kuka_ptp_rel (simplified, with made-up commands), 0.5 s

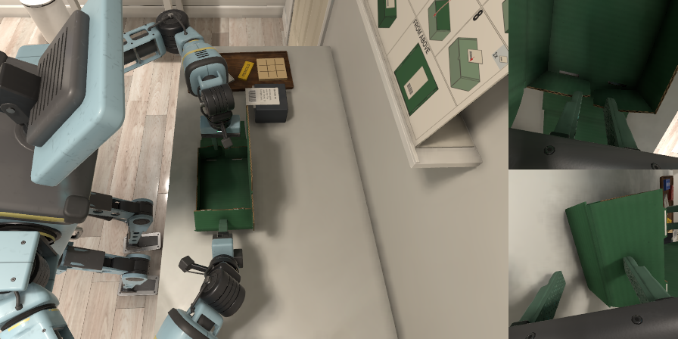R joints 107 62 -77 113 -63 56 -138, 475 -161 85, 1 74 -67, 2 67 74, 76. L joints 125 36 -88 109 -87 92 -19, 481 137 75, 0 0 -100, -100 3 0, 29. Torso joints 324. Base. Camera 507 -408 898, 7 48 -87, 100 -9 3

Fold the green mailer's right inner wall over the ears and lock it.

R: PTP_REL {A1 5.64, A2 -10.19, A3 -4.87, A4 2.47, A5 -16.04, A6 1.06, A7 18.01}
R: GRIP(61.5)
L: GRIP(31.5)
